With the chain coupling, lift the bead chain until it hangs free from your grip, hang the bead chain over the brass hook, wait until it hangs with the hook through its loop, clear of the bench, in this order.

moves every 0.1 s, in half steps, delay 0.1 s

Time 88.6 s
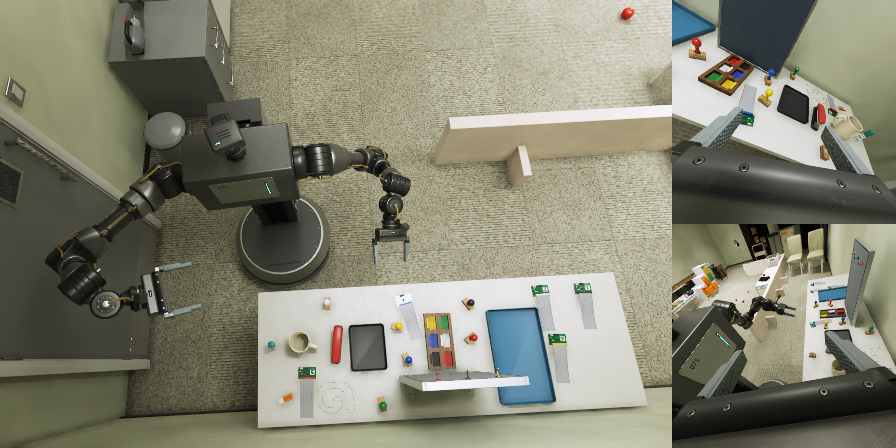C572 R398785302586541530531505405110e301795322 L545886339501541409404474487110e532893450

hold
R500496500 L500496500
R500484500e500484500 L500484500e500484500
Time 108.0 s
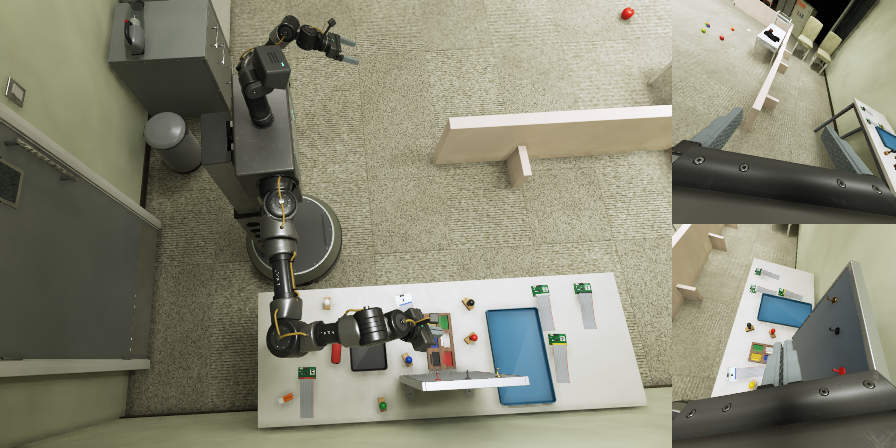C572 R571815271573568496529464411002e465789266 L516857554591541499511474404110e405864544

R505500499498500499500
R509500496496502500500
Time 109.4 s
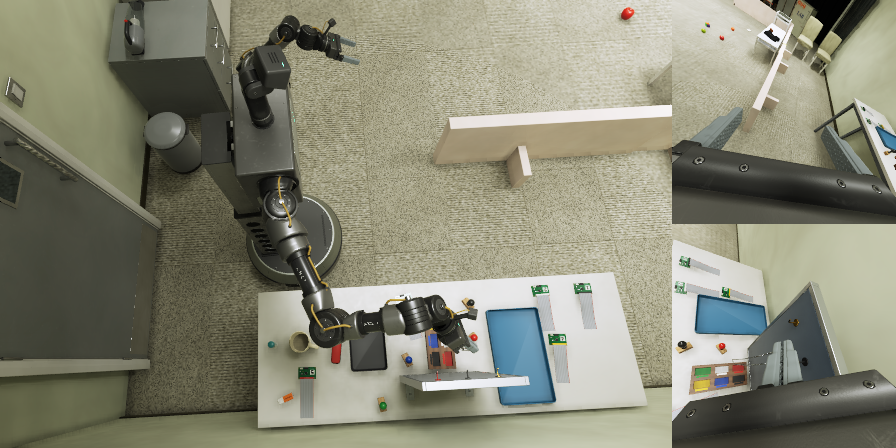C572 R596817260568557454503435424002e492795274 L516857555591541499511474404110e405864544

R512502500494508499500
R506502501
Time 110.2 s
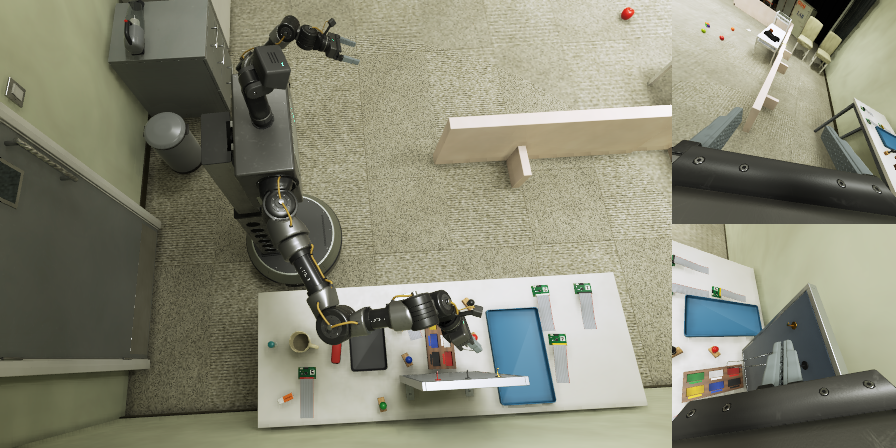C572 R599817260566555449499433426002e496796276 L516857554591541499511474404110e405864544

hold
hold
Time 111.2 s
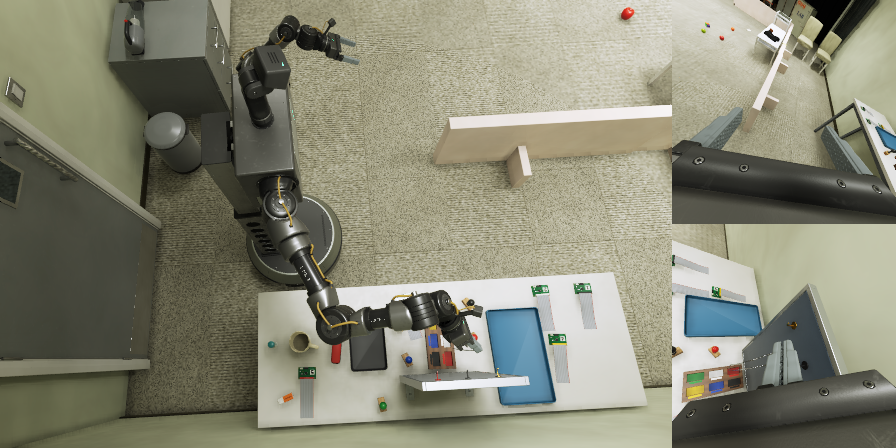C572 R599817260566555449499433426002e496796276 L516857554591541499511474404110e405864544

hold
hold
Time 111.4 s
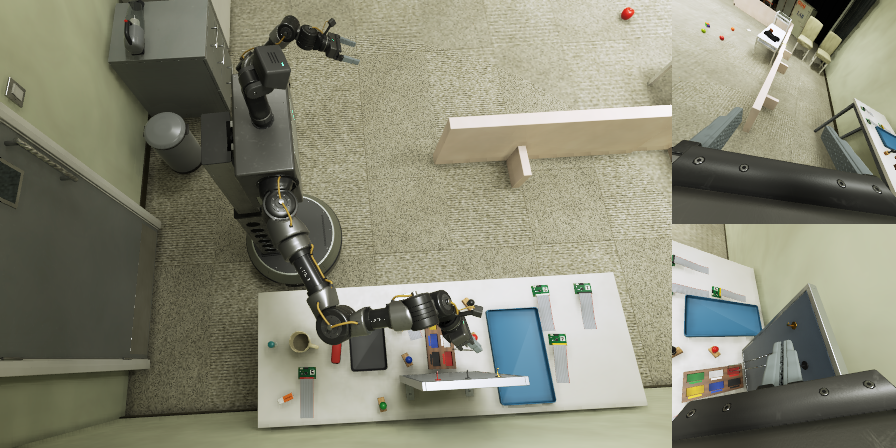C572 R599817260566555449499433426002e496796276 L516857555591541499511474404110e405864544

hold
hold
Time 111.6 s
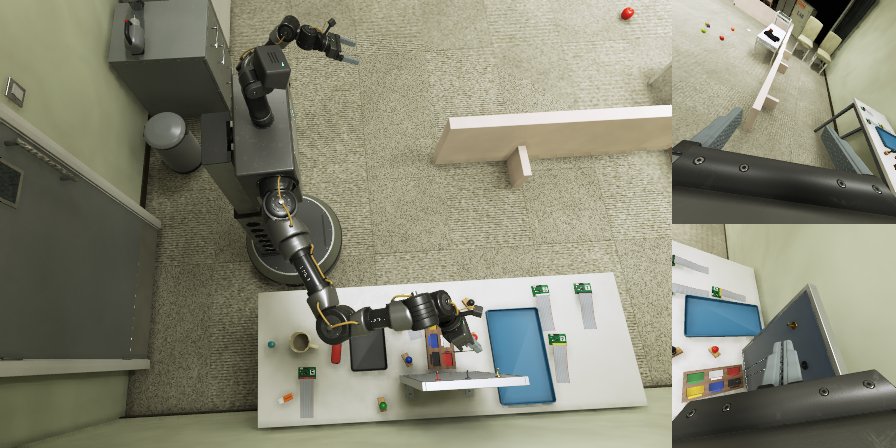C572 R599817260566555449499433426002e496796276 L516857554591541499511474404110e405864544

hold
hold
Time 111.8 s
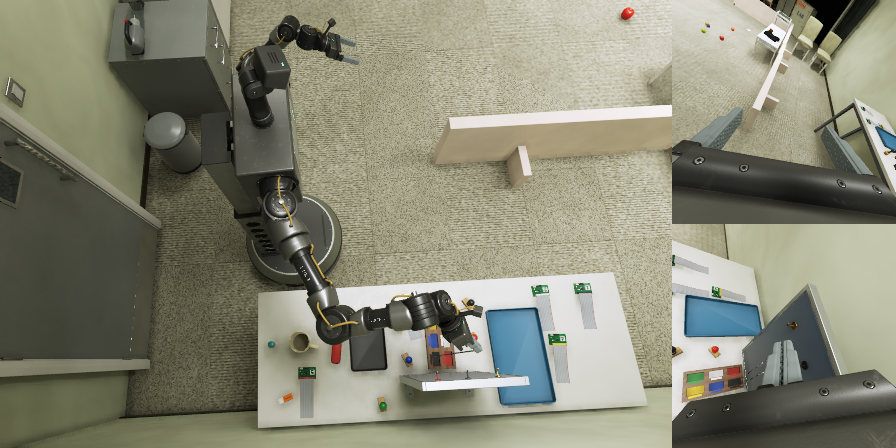C572 R599817260566555449499433426002e496796276 L516857554591541499511474404110e405864544

hold
hold
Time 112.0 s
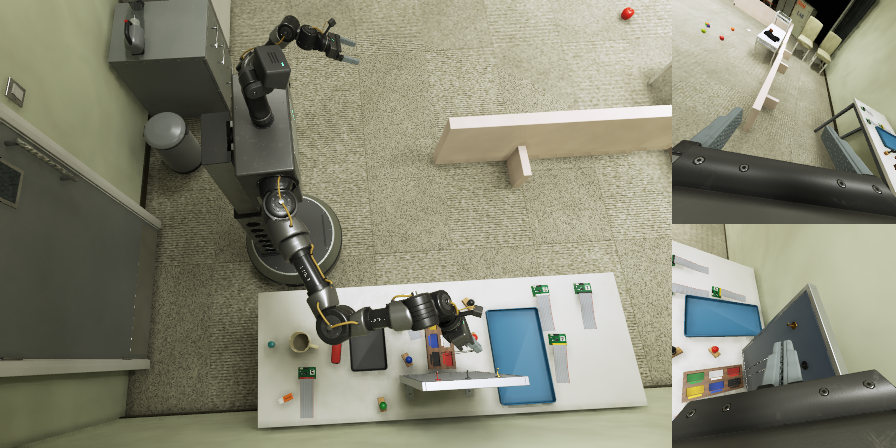C572 R599817260566555449499433426002e496796276 L516857554591541499511474404110e405864544

hold
hold
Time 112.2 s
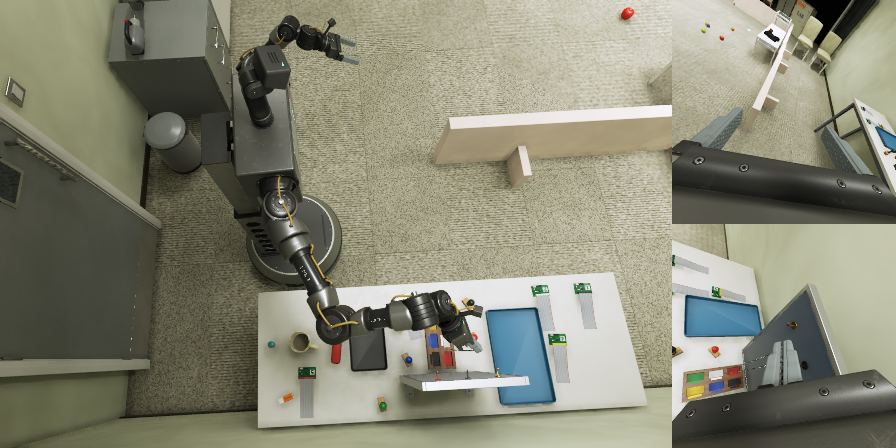C572 R599817260566555449499433426002e496796276 L516857554591541499511474404110e405864544

hold
hold
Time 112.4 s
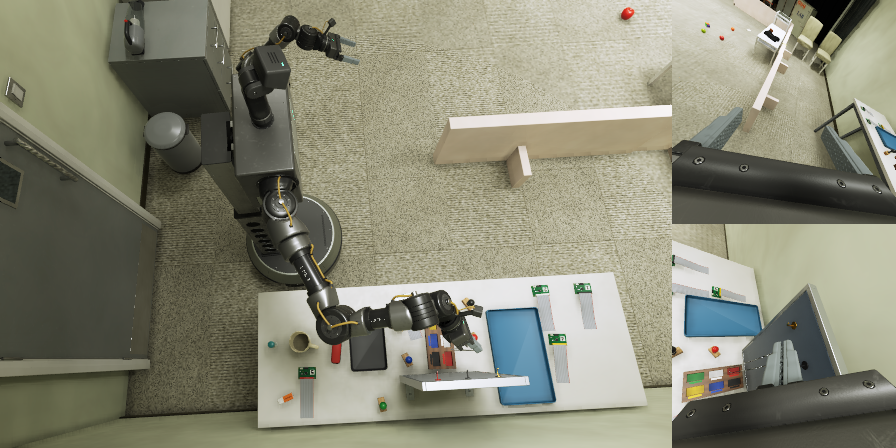C572 R599817260566555449499433426002e496796276 L516857554591541499511474404110e405864544

hold
hold
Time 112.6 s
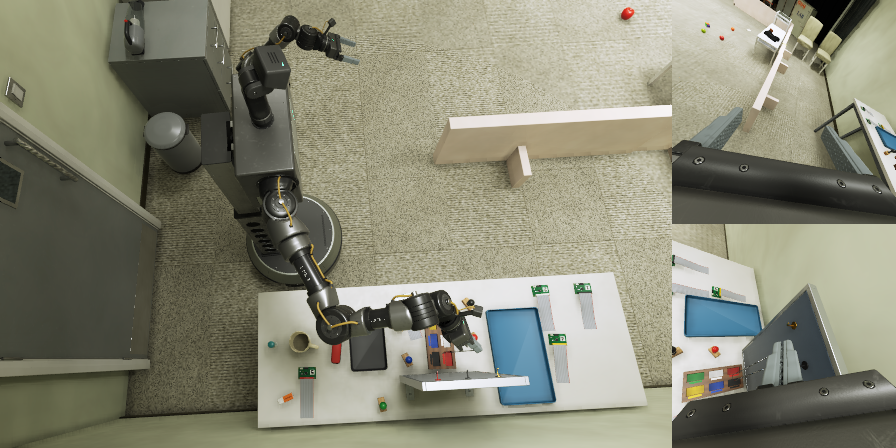C572 R599817260566555449499433426002e496796276 L516857554591541499511474404110e405864544

hold
hold
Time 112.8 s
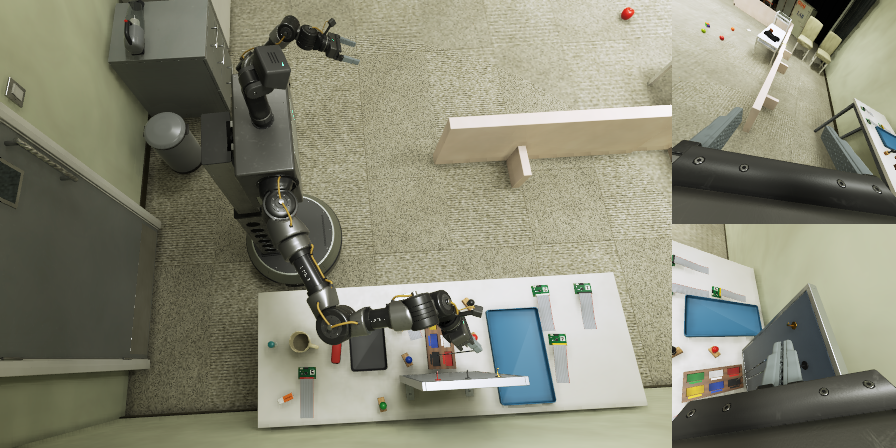C572 R599817260566555449499433426002e496796276 L516857554591541499511474404110e405864544

hold
hold
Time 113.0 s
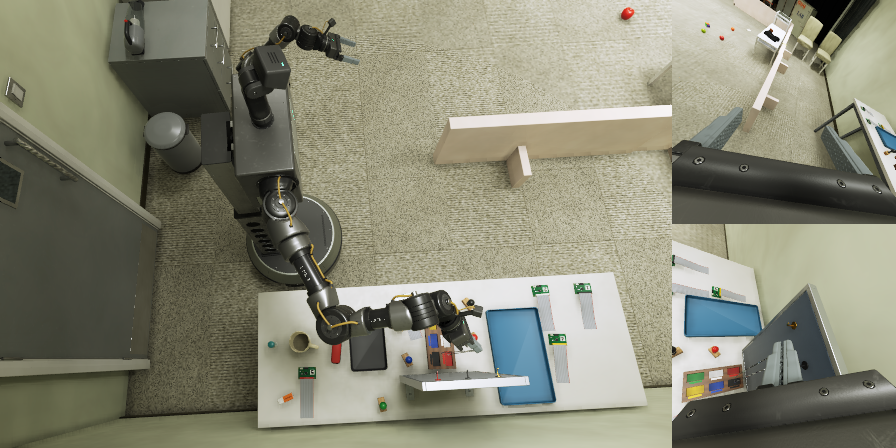C572 R599817260566555449499433426002e496796276 L516857554591541499511474404110e405864544

hold
hold
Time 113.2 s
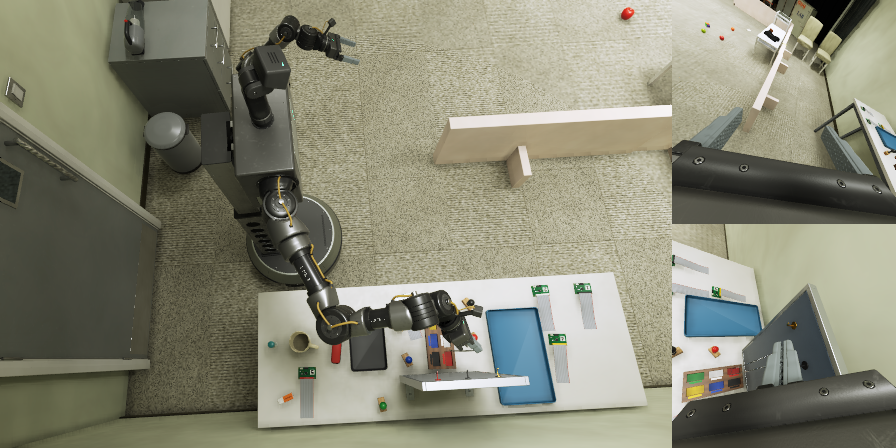C572 R599817260566555449499433426002e496796276 L516857554591541499511474404110e405864544

hold
hold
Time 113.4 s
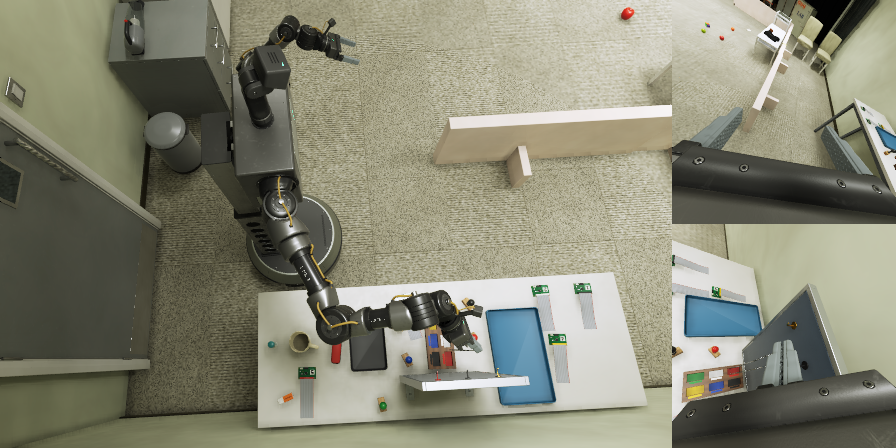C572 R599817260566555449499433426002e496796276 L516857554591541499511474404110e405864544

hold
hold
